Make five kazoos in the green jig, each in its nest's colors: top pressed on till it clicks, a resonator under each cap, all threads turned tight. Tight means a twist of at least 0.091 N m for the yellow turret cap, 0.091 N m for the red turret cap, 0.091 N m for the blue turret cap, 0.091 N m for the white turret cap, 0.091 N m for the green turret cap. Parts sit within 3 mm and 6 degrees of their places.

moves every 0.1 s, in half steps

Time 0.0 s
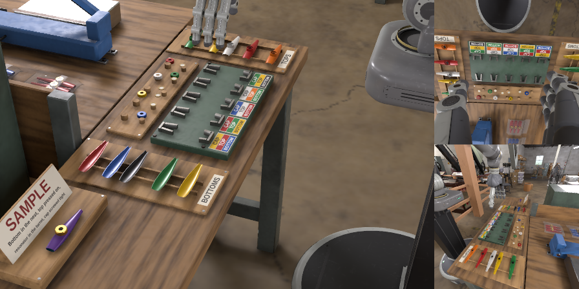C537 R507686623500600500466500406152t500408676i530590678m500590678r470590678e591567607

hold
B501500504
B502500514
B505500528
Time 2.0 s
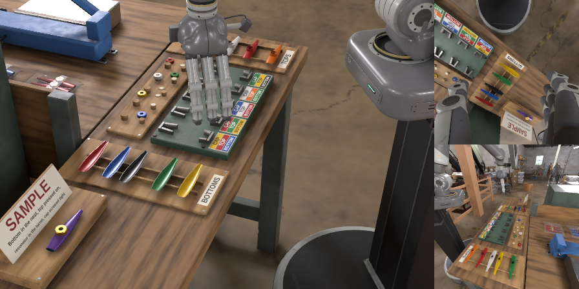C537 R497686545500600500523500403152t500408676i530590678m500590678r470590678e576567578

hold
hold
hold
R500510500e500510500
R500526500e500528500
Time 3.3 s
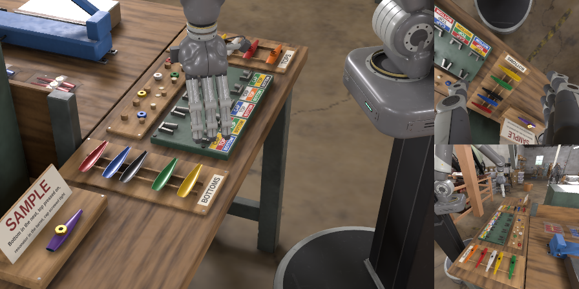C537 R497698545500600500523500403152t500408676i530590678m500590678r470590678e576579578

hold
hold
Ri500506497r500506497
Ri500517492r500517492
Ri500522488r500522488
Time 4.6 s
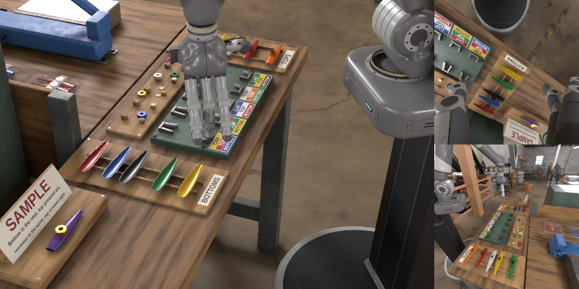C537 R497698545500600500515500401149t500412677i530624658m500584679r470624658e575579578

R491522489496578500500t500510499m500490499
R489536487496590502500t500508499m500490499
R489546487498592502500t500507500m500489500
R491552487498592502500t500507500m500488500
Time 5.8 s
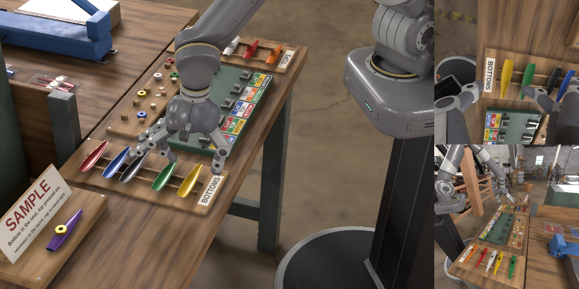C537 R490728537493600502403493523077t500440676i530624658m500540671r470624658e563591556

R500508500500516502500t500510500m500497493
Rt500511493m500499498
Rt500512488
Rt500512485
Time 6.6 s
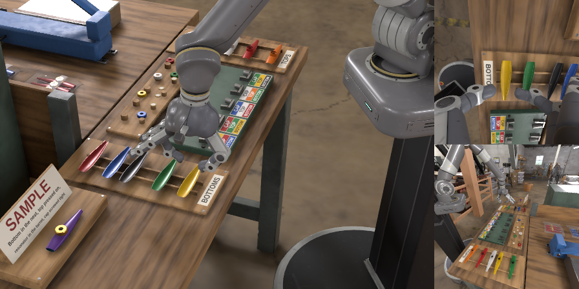C537 R490729536493600503406492534034t500467662i530623659m500524657r470623659e563591555

Rt500499496m500507502
Rt500500496i500502498m500504501r500502498
Rm500498501
R500504500t500507500i500502498m500496501
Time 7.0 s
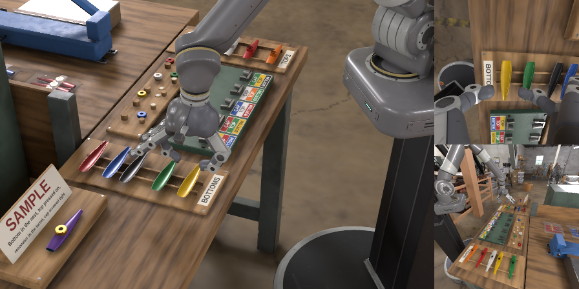C537 R490730536492600503406492534042t500465658i530623659m500531660r470623659e563591555

R500512500t500507500m500495500
R498522502m500495500
R498530502500502500500t500500499i500502498m500498499r500502498
R498532502t500499500m500498500
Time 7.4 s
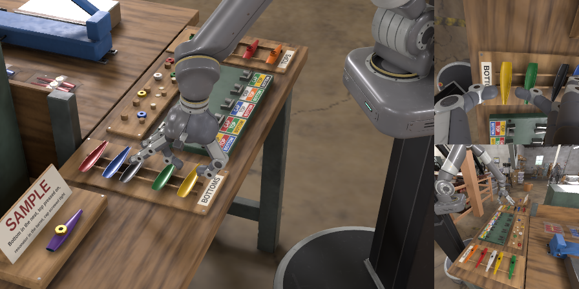C537 R489735537493600503406492534032t500471658i530622660m500526660r470622659e560594553

R500532502t500499499
R500530502t500501499i500500499m500497499r500499500
R500526502t500501500i500503497m500499500r500503497
R500520500t500502500i500502498m500497499r500502498
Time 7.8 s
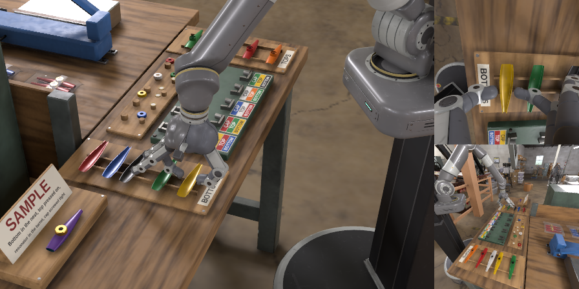C537 R489741537493600503406492534030t500471657i530619662m500524659r470619662e557597552

R500512500i500505496m500501501r500505496
R500508500r500505496
hold
Ri500504496m500501500r500503497
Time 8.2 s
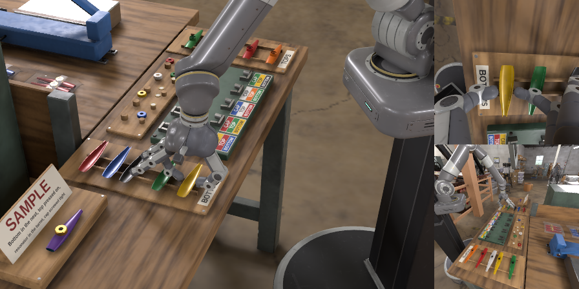C537 R489743537493600503406492534029t500472658i530622659m500524660r470623658e556598551

Rt500502500m500497500r500502498
Rt500505500i500502498m500495500
Rm500495500
Rt500504500m500495500
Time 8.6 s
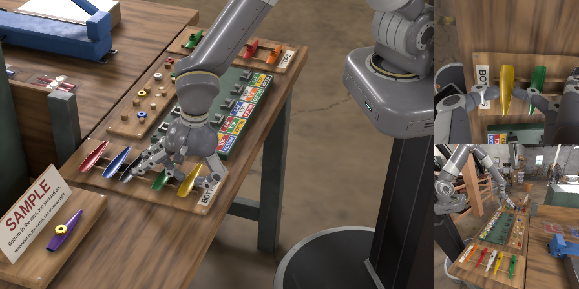C537 R489743537493600503406492534021t500476658i530621660m500520660r470625657e556598551

Rt500503500m500495500
Rt500503500m500495500
Rt500504500m500495500
Rt500500499i500502498m500497498r500498501
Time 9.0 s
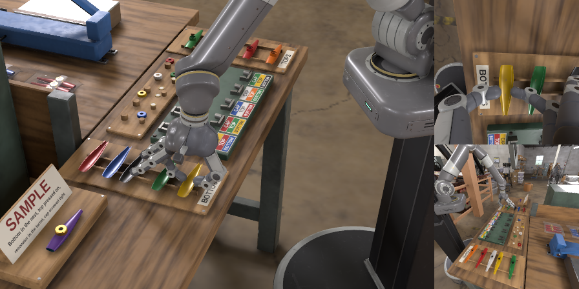C537 R489743537492600503406492534016t500478658i530621660m500517661r470625657e556598551

Ri500499500r500494505
Ri500498502r500493506
Ri500499501r500494505
Ri500500499r500493506
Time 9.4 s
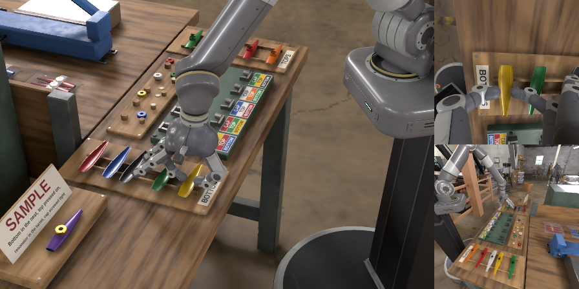C537 R489743537493600503406492534016t500477657i530617664m500516660r470618663e556598551

hold
Ri500499501r500496503
R500494500i500494504r500500499
R502486500
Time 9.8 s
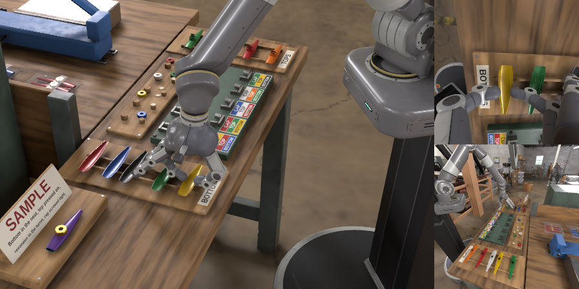C537 R489742537493600503406492534016t500477657i530613666m500516660r470613666e556598551

R503466512500492500500t500502499i500497502m500497499r500499501
R501446528500482500500i500499501r500497502
R504444563502458500500
R509456597504434500500
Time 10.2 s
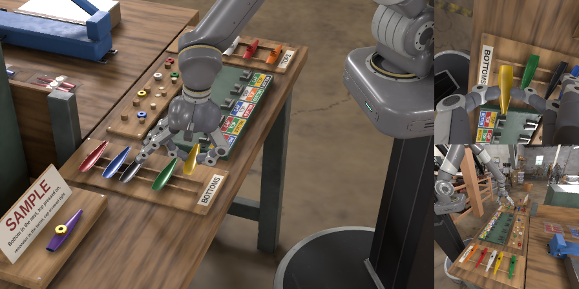C537 R490732547491600502401491510016t500477657i530611668m500516660r470610668e560591559

R508474609502426502500t500502500
R508492605502428502500
R509502599502432502500
R507506593502434502500
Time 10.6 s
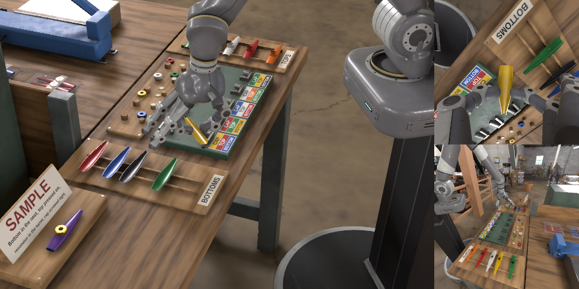C537 R492730570489599498410489457016t500477658i530611668m500516660r470610668e562585578

R508510591502438500500
R506512589502440500500
R506514589502440502500
R508514589500440504500
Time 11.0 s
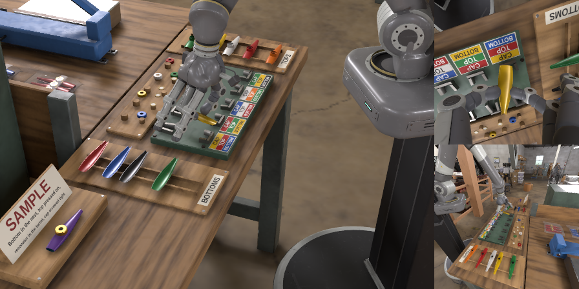C537 R493732587490599494436489424016t500477658i530611668m500516660r470610668e561586594

R508514585500442502500
R504510563500458502500
R501506536500474502500
R501502516
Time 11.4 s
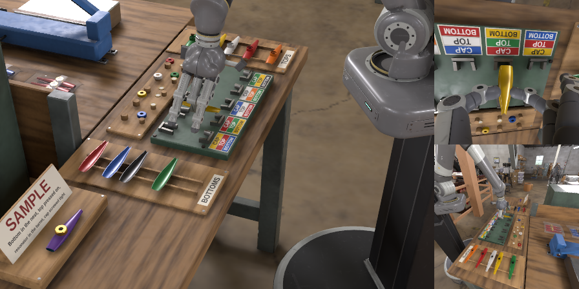C537 R494734601490599490465487407016t500477658i530611668m500516660r470610668e561587607

R502500504
R500500500500500500500
hold
hold
R500512500
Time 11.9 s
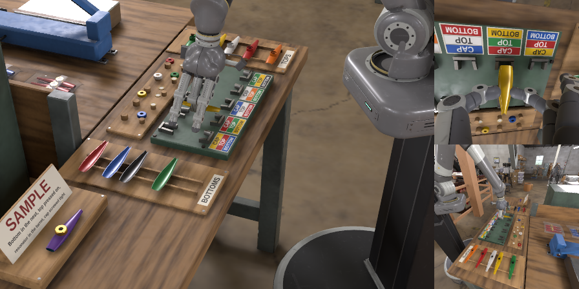C537 R494734602490599490466487407016t500477658i530611668m500516660r470610668e561588607

R500524498
R500530498502500498500
R502530500
R500520500
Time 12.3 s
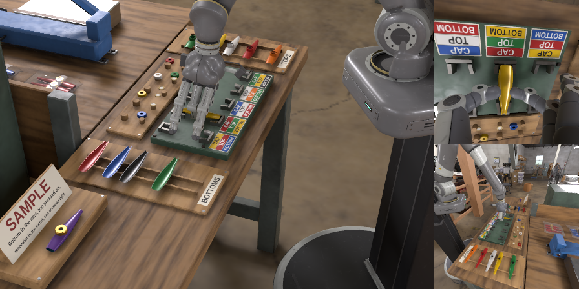C537 R494741601491599491466489407016t500477658i530611668m500516660r470610668e557591608

R500510500t500502499m500499500
R500504500t500501500
Rt500499500m500501500
Rt500497500m500502500
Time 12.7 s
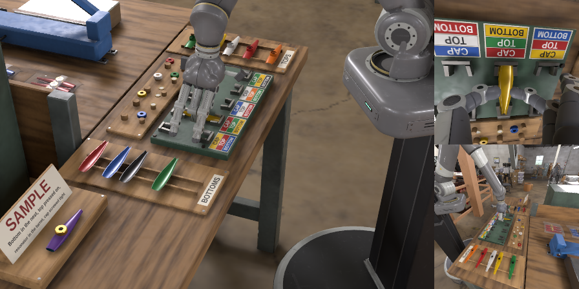C537 R494742601491599491465489407016t500477658i530611668m500516660r470610668e556591608

Rt500496500m500504500
Rt500496500i500502498m500506500r500503498
Rt500499500i500508494m500505500r500508494
Ri500511492r500511492
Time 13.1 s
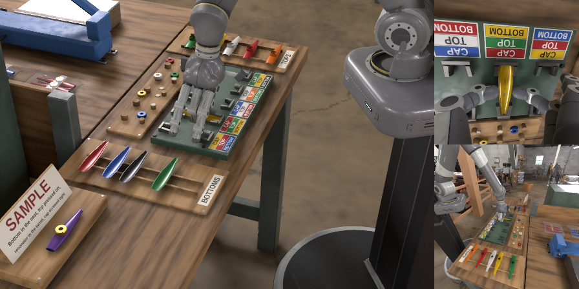C537 R495742601491599491465489407025t500473658i530613666m500522660r470613666e556591608

Ri500510492m500502500r500510493
Ri500506495r500507495
hold
Ri500505496r500501499
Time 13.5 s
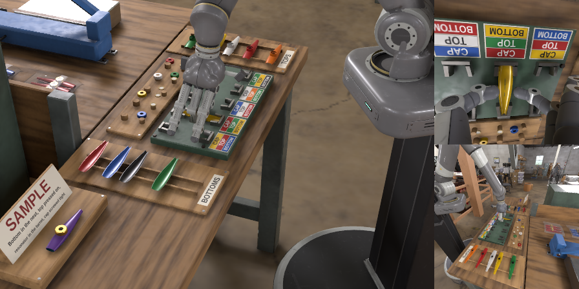C537 R495742601491599491465489407026t500474658i530621660m500523660r470624658e556591608

Rr500501499
Ri500502498r500502498
hold
R500498500
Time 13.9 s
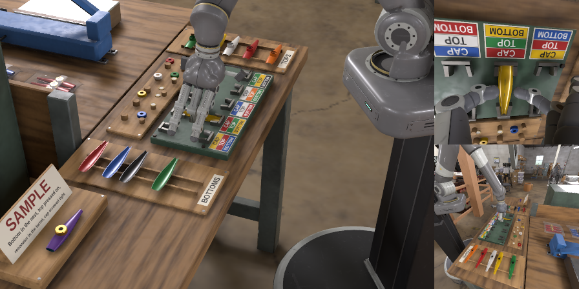C537 R495742601491599491465489407026t500474658i530624657m500524660r470623659e556591608

R500492500r500503497
R500482498t500499500m500501500
R495462487498508500500
R491446471498522500500m500501500
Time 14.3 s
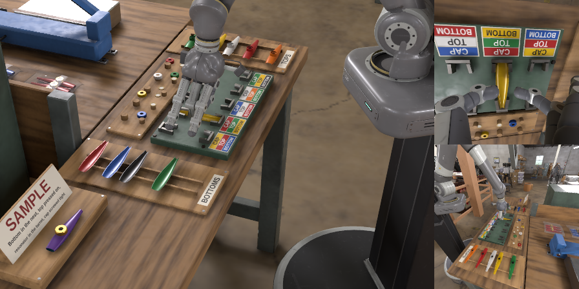C537 R494738600491599491463488408027t500474658i530624657m500524660r470623659e559589606

R481452442500542500500
R474468417498558498500
R470482409498566498500
R470492409498568500500
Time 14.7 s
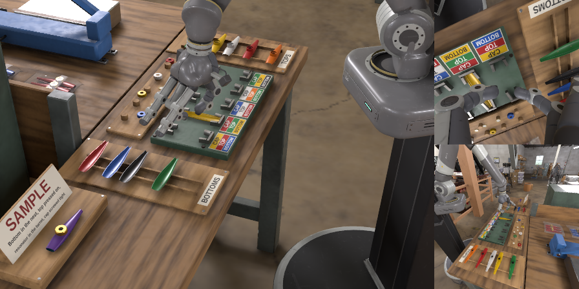C537 R489730584489599494429488430028t500473658i530624657m500525660r470622659e561586592

R470498409498566500500
R469502407498566500500
R469506407498568500500e488520411
R471508405498570502500
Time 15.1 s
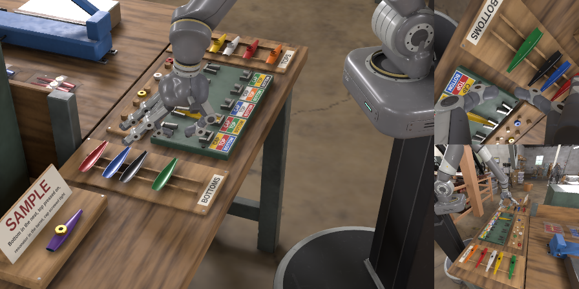C537 R481730561487599500402487482028t500473658i530624657m500525660r470622659e558589574

R469508399498572502500
R467508397498574502500
R473506421498556502500
R486504457498532502500
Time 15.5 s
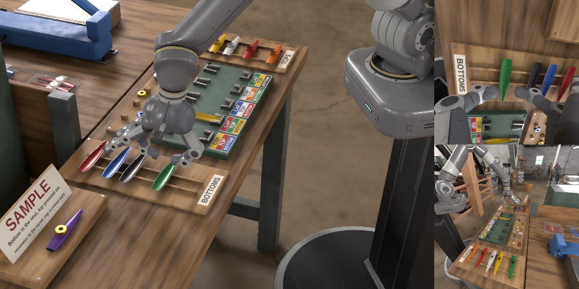C537 R475732543488599504404487526028t500473658i530624657m500525660r470622659e556596555

R495500486498514502500
hold
R500500500
hold
